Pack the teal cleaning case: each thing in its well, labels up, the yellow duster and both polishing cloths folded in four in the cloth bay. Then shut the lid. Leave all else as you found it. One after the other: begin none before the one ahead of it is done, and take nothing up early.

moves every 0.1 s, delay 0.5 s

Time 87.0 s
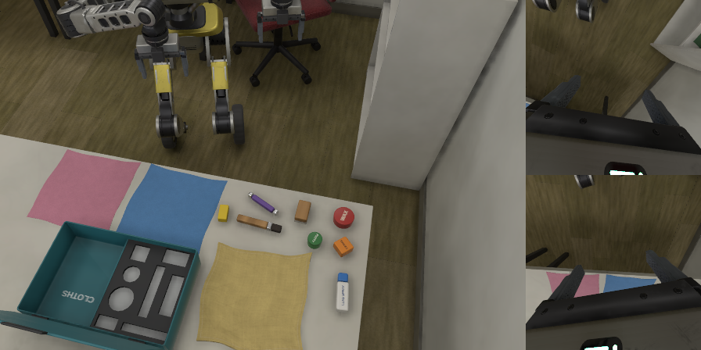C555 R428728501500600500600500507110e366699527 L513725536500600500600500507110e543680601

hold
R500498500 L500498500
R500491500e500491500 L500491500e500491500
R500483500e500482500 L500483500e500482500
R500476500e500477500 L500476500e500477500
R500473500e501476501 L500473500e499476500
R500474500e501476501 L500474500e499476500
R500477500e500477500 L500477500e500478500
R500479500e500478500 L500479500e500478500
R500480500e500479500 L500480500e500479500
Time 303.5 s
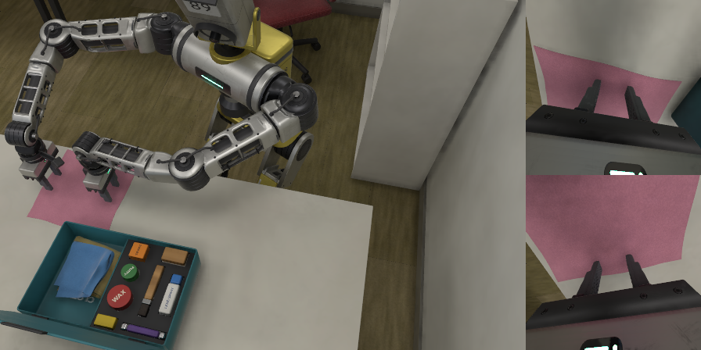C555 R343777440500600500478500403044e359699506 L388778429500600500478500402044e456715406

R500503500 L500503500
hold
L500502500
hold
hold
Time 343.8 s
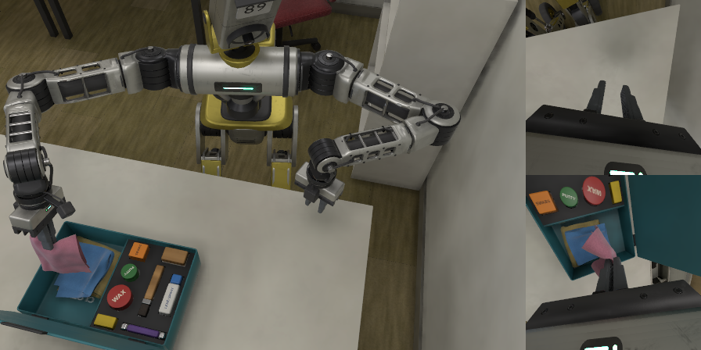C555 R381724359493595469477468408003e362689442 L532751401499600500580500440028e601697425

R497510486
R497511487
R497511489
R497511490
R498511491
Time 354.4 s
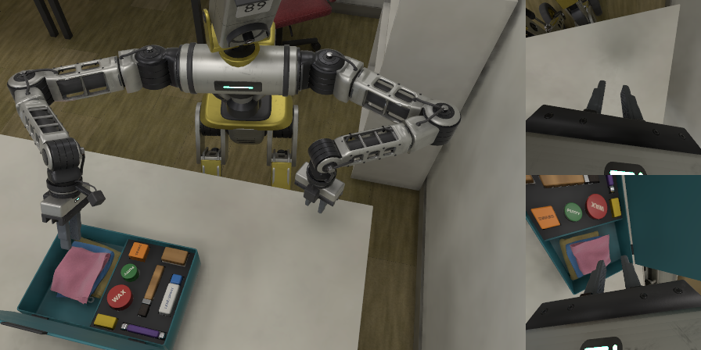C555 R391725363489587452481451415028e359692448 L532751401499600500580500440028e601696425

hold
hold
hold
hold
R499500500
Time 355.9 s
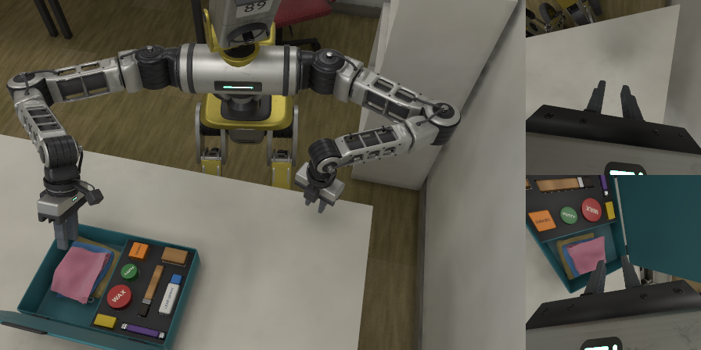C555 R391721361488587451481450416048e360691446 L532751401499600500580500440028e601696425

R502474477497500500500
R502473476497500501500
R502475475497501501500
R501476472
R501479470497500500500
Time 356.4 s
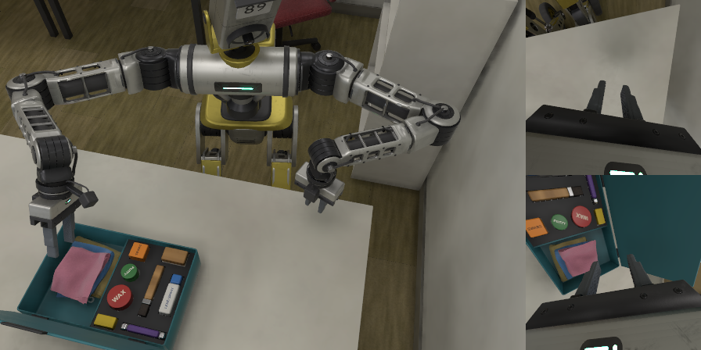C555 R392714354489585449481448417048e362688441 L532750401499600500580500440028e601697425

R501483468497500500500
R500486467497500501500
R499489466497500501500
R499493467497500501500
R499496470
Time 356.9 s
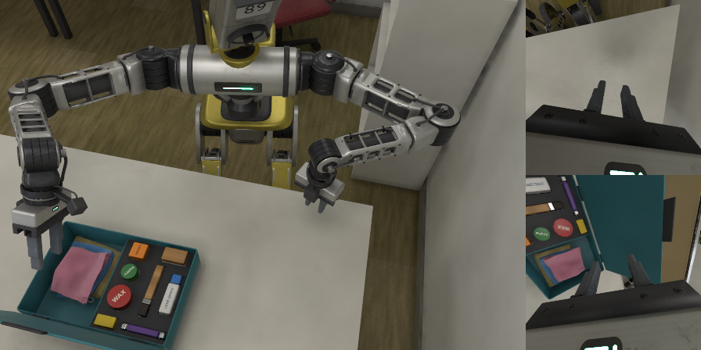C555 R393699339488583446481444419048e372681428 L532751401499600500580500440028e601697425

R499498473498501501500
R499498478
R499499482
R499499487498500501500
R499499491
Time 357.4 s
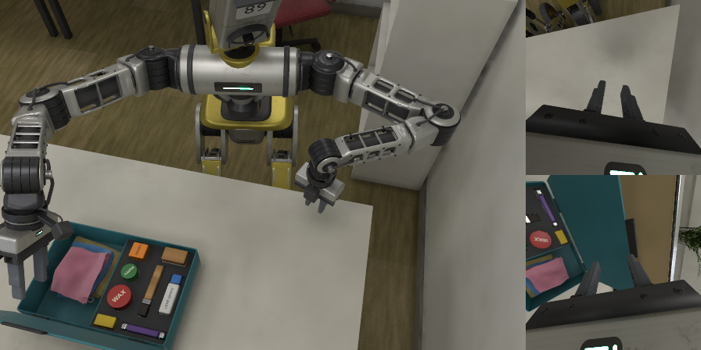C555 R393693324487581442481441422048e381678419 L532751401499600500580500440028e601697425

R499499495
hold
hold
hold
R499503499500500500496
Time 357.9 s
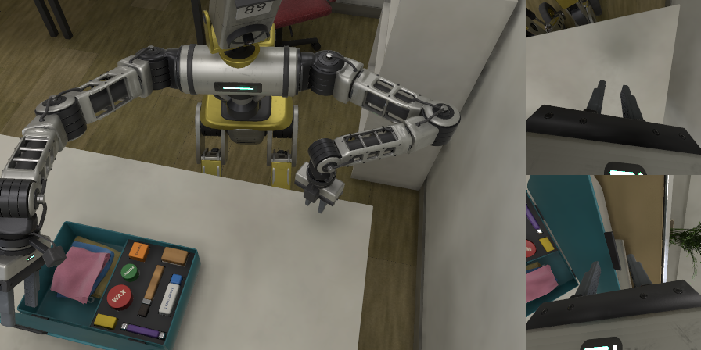C555 R392692312486579440482439423048e393676411 L532751401499600500580500440028e601697425

R499506498
R499509497
R499510496
R499511496
R499511496
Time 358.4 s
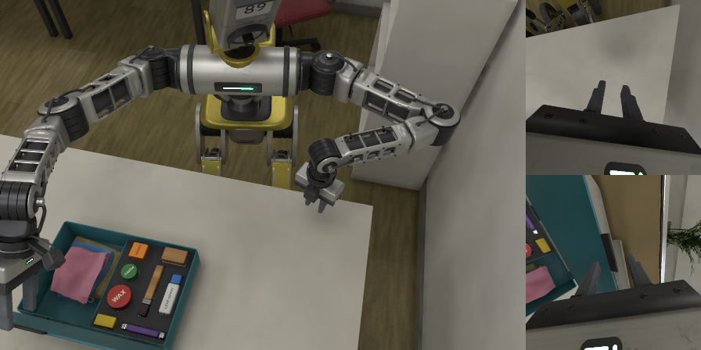C555 R392692311486579440482438423044e394676411 L532751401499600500580501440028e601697425

R499511497
R500510497
R501506502
R502502508
R502498511501500499500
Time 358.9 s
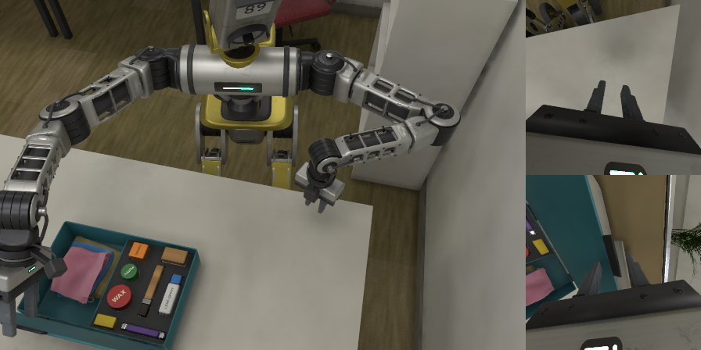C555 R392697310486579440482438423044e394678410 L532751401499600500580501440028e601697425

R502497512
R503497512
R503497512
R503497512
R503498513
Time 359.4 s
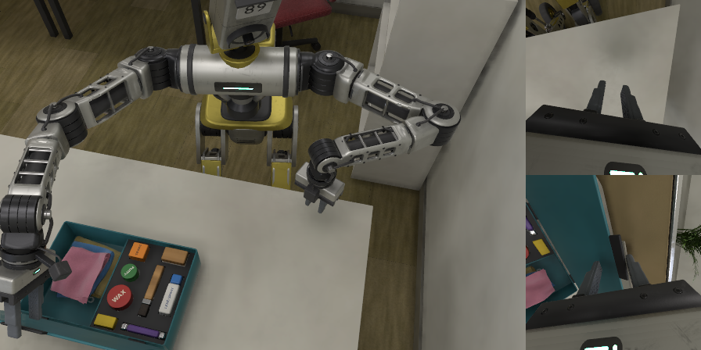C555 R392700311486579440482438423044e391680411 L532751401499600500580501440028e601697425

R503498513501500500500
R503499512
R503499512
R503499512
R503500512
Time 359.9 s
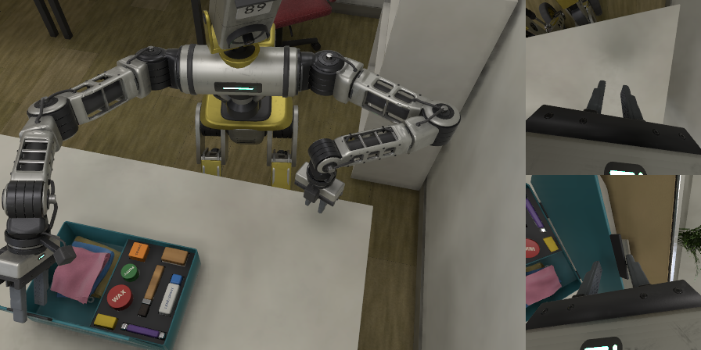C555 R394699318486579441481439423044e384680416 L532751401499600500580501440028e601697425

R503500513501500500500
R503500514
R504501515
R504501517
R504502518501500499500
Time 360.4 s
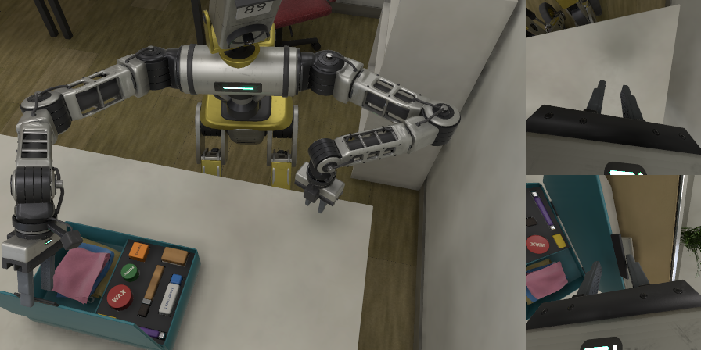C555 R395698324486580441481439423044e380680420 L532751401499600500580501440028e601697425

R504503518
R504504519501500500500
R504504519
R504504518e491499512
R505505518500500499500
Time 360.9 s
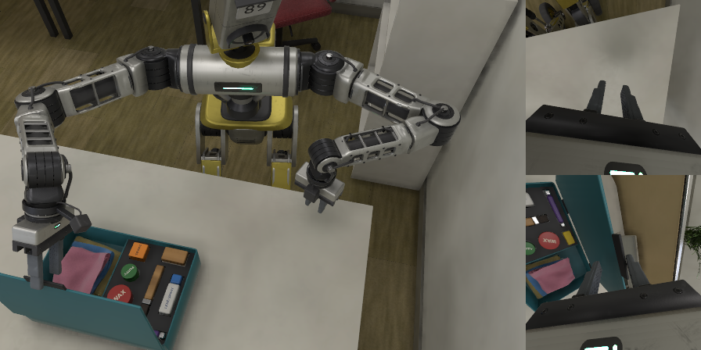C555 R397698332486580442481440422044e376681423 L532751401499600500580501440028e601697425

R505506518500499498500
R504506516
R503506515501499499500
R504506514500499499500
R503505512500499498500
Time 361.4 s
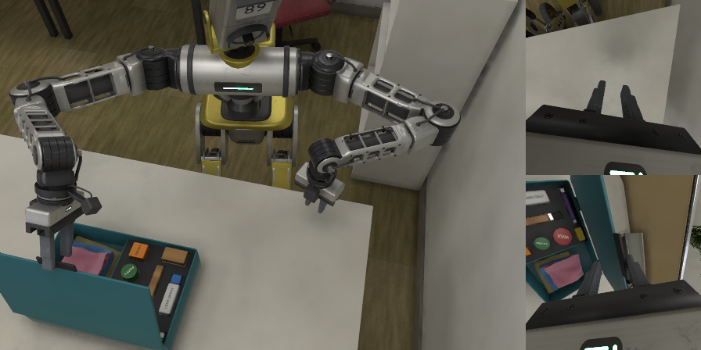C555 R399700342486580442481440422044e371682429 L532751401499600500580501440028e601697425

R502505510
R502504508
R502503507
R501502505500499499500
R501502503
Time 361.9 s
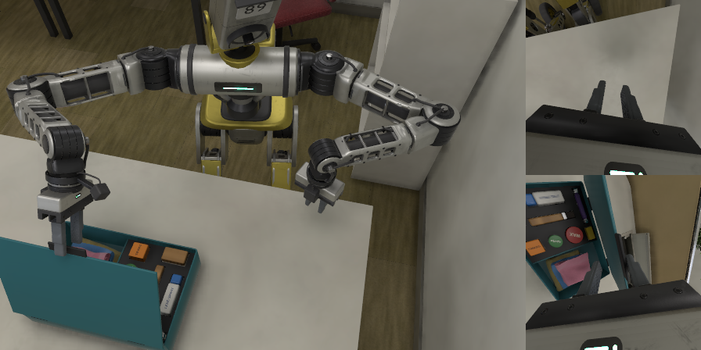C555 R402703351490581442481441422044e366684436 L532751401499600500580501440028e601697425

R501501501500500500500
hold
hold
hold
hold
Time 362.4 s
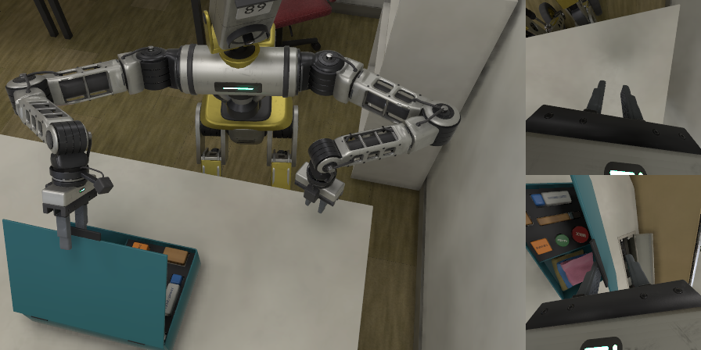C555 R402705354491581442481441421044e364685438 L532751401499600500580500440028e601697425

R500499499
hold
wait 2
R501501502
R502503505499499500500
R502505508499499499500
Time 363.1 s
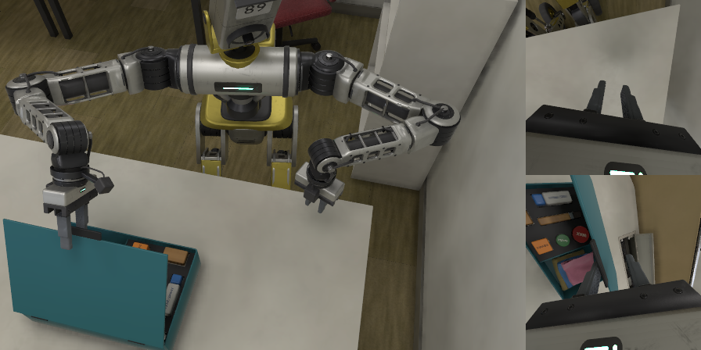C555 R402705354491581442481441421044e364685438 L532751401499600500580500440028e601697425

R502507509
R503508510500499499500
R503509511499499499500
R503510513499499498500
R503512514
R503513515499498499500
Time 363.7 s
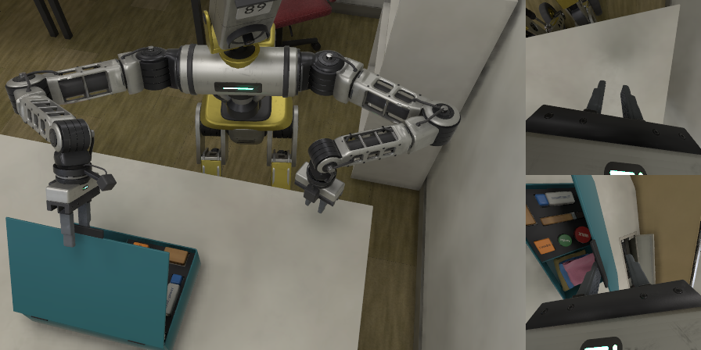C555 R403706357492580441481441422044e363686440 L532751401499600500580501440028e601697425

R503515515499498498500
R503515515
R504516514499499498500
R504516513499498498500
R503517513499498498500
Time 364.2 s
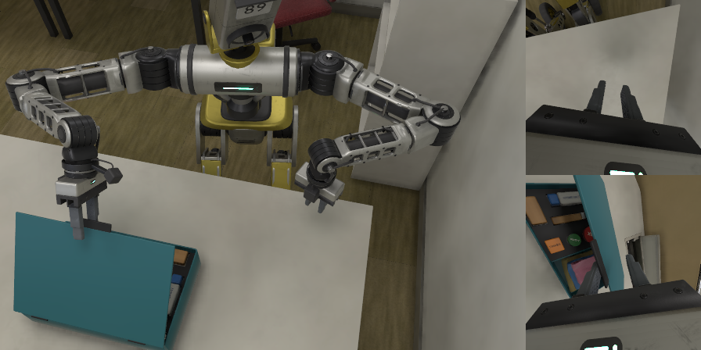C555 R405712364495579439481440422044e360689447 L532751401499600500580501440028e601697425

R503517512499499499500
R503517512498499499500
R502518511498498499500
R502518511498498498500
R502519510
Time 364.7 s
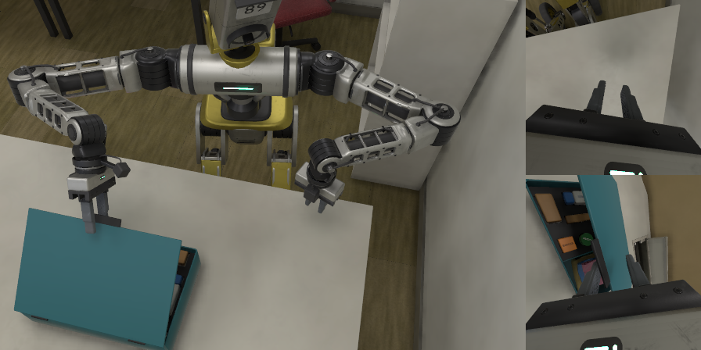C555 R407721371500578438482439423044e357693455 L532751401499600500580501440028e601697425

R502519510499499499500
R502518509498498499500
R502518508498498498500
R502517506
R501516505499499499500
